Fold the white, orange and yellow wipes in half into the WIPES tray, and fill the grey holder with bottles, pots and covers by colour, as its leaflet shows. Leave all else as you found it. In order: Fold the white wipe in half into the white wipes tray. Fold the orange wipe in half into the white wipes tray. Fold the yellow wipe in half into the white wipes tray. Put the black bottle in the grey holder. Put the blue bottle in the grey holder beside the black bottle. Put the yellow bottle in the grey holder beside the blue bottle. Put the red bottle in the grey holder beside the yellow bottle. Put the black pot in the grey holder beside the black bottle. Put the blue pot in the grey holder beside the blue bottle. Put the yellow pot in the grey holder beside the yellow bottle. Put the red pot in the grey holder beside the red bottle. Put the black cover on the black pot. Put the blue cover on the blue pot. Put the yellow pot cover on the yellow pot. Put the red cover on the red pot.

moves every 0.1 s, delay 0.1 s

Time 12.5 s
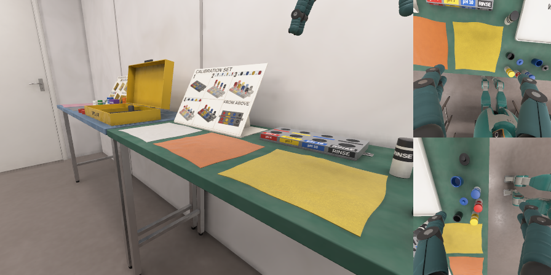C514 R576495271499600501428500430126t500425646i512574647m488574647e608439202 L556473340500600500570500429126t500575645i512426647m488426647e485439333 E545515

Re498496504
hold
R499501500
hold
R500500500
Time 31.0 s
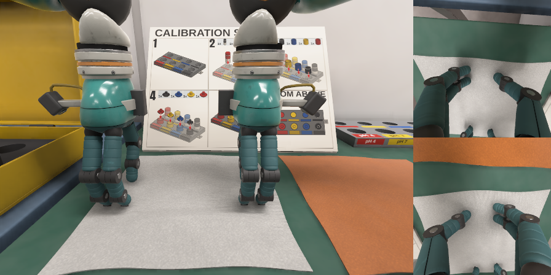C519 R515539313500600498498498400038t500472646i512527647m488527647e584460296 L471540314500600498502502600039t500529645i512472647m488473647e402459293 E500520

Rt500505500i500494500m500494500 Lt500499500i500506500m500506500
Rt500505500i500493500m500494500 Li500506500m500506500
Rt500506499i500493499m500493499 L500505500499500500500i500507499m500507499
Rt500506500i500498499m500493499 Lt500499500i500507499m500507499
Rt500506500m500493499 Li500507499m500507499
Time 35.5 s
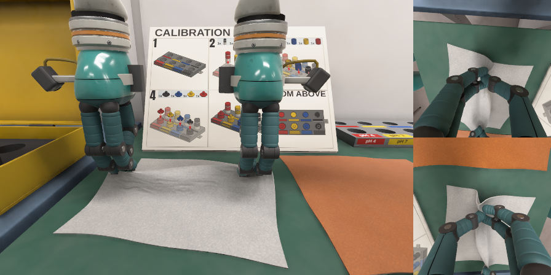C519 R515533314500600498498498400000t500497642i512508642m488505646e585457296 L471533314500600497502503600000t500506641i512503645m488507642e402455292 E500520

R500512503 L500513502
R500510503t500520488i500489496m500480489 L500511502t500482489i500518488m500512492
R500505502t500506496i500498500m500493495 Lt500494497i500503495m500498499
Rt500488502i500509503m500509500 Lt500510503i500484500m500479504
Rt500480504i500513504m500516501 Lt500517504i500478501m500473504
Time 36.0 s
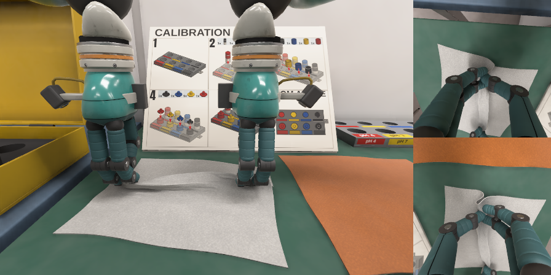C519 R515537315500600498498498400000t500497642i512509643m488506645e584460296 L471538315500600497502503600000t500505641i512501645m488504643e403459293 E500520

Rt500479504i500514504m500518502 Lt500519505i500478503m500476504
Rt500488502i500508502m500511501 Lt500510503
Rt500496500i500503500 Lt500503501
Rm500501500
hold
hold
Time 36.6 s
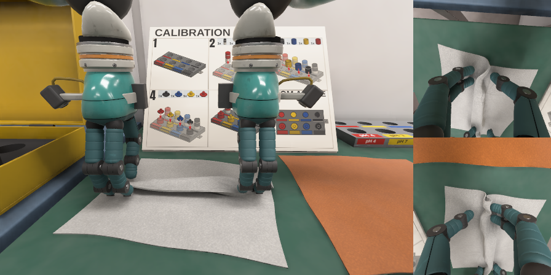C519 R515537315500600498498498400029t500476645i512522646m488523646e584460296 L471538315500600497502503600027t500523646i512478647m488478647e402459293 E500520

R500497497 L499497498
R500490491 L498489493
R499484487 L498482489
R498482484 L498480488e493484494
R498486482500501500500 L497485487500501500500
R497492479500504500500 L496492486500504500500
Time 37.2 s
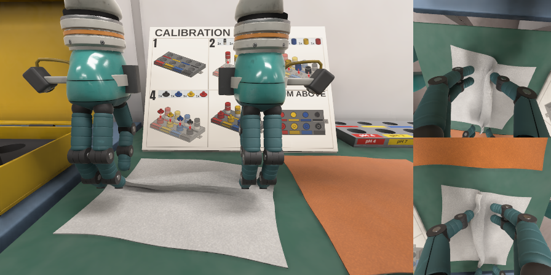C519 R515531310500600498498498400029t500476645i512522646m488523646e586456296 L470532311500600498502502600028t500523646i512478647m488478647e400454291 E500520

R495498475500506500500e498494500 L496498484501506500500
R494500473501507500500e495495501 L496500483501507500500
R494500473501507500500e495496501 L496500483501507500500
R495500473501507500500e495497501 L496500484500507500500
R496500478501505500500e495497501 L497500487500506500500
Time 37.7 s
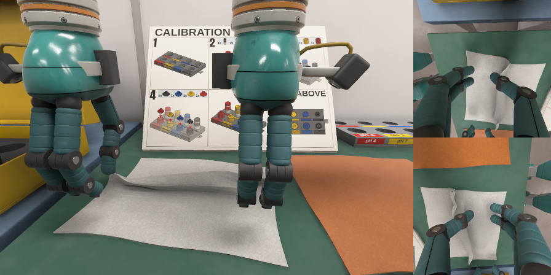C519 R512529297500600500488500401029t500476645i512522646m488523646e585453296 L468529303500600500512500599028t500523646i512478647m488478647e396452288 E500520

R498501489500503500500
hold
R500500500
hold
R500503501 L501504501
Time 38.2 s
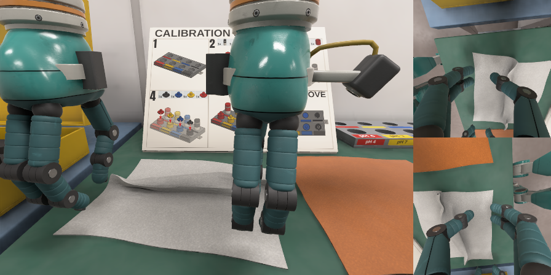C519 R511530291500600500482500402029t500476645i512522646m488523646e583453296 L467530300500600500517500598028t500523646i512478647m488478647e395452287 E500520

R501510503499500500500 L501511503
R501516504 L501517506499500501500
R501517505499500500500 L502518507
R501514504 L502516506499500500500
R501510502 L500511502
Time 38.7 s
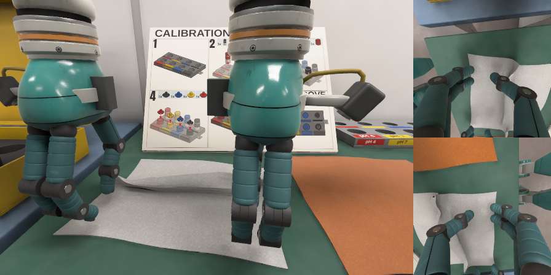C519 R511535293500600499482499402029t500476645i512522646m488523646e583457296 L468536302499600499518501598028t500523646i512478647m488478647e397456289 E500520

R500506501 L500506501
R500504500 L500504500
R500504500 L500505500
R500505500 L500505499
R500504500 L500504499
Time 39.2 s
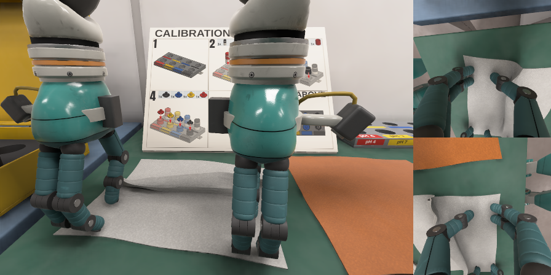C519 R512539293500600499482499402029t500476645i512522646m488523646e583459297 L468540302500600498517502598027t500523646i512478647m488478647e398458290 E500520

hold
Rt500505499i500497500m500497500
Rt500510497i500493498m500493498
Rt500513495i500490497m500490497
Rt500517493i500485495m500485495 Lt500495500i500505500m500505500
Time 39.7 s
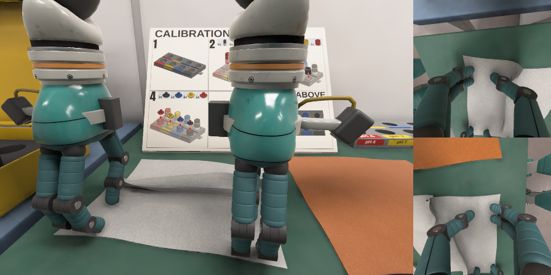C519 R512539293500600499482499402024t500480644i512521646m488521646e583459297 L468540303500600499517501598027t500523645i512478647m488478646e398458290 E500520

R500501501500500500500t500522489i500480492m500480492
Rt500492505i500504503m500504503 Lt500500501i500505500
Rt500490508i500506505m500506505 L500504499t500501500i500506500m500506500
Rt500491507i500504505m500505505 Li500505500
Rt500499503m500500503 Li500506500m500506500
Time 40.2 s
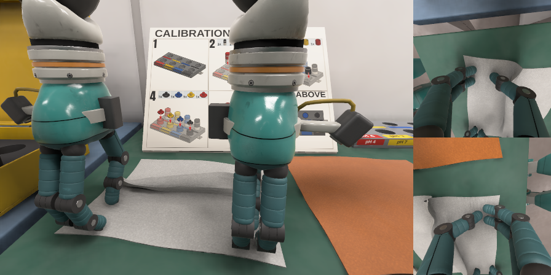C519 R512540293500600499482499402004t500490643i512510644m488511644e583460297 L468540303500600499517501598023t500523646i512483647m488480647e398458290 E500520

Rt500501502i500498502m500498502 Li500506500m500506500
R500502501t500503501i500497501m500497501 Li500507499m500502499
Rt500504500i500496500m500496500 Li500503499m500502499
Rt500505500i500494500m500495500 Lt500487496i500511496m500510497
Rt500506500m500494500 Lt500475490i500520491m500519493
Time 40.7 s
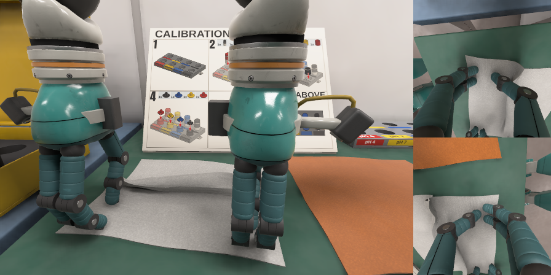C519 R511539293500600499482499402001t500490646i512509647m488509647e583459297 L468540302499600498517502598023t500525646i512485648m488484647e398458290 E500520

Rt500505500i500499500m500494500 Lt500468484i500526487m500524489
R501504503500500500500t500503499i500496499m500496499 Lt500476487i500521489m500520490
Rt500514492i500486494m500486494 Lt500482490i500518491m500516492
Rt500524484i500477488m500477488 Lt500482490
Rt500528480i500474485m500474485 Li500518491
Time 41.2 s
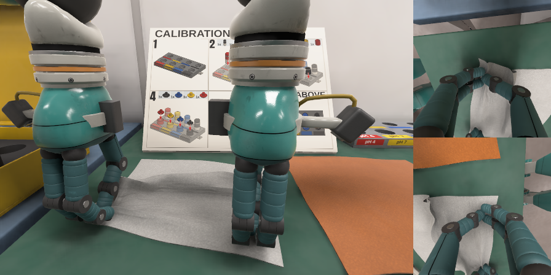C519 R511539293499600498483498401000t500498645i512505647m488506647e583459297 L468541302499600498517502598000t500507640i512497643m488497643e398459290 E500520

Ri500476486 Lt500481490m500516492
Rt500522484
Rt500522484 Lt500481489i500519490
R500500501m500480488 L500500501t500480489m500517491
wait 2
Lt500480488i500520489m500517491
L500501500
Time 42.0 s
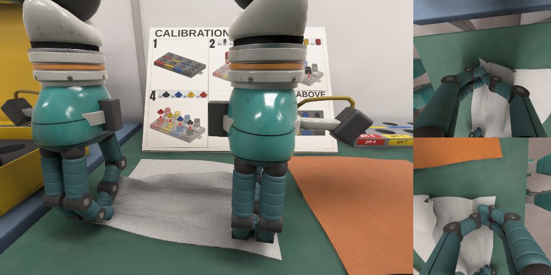C519 R511539293500600498482498402000t500503642i512500645m488501645e583460297 L468540302499600498517502598000t500507641i512498644m488497644e398459290 E500520

Lm500518490
Lt500479488
hold
hold
hold
Lt500479487
Li500521489
hold
hold
hold
Lm500518490
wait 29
R500497500t500520485i500483489m500482489
R500494501t500503495i500498496m500497496
R500492501t500479502i500518501m500518501
R501492501t500469504i500524502m500528502
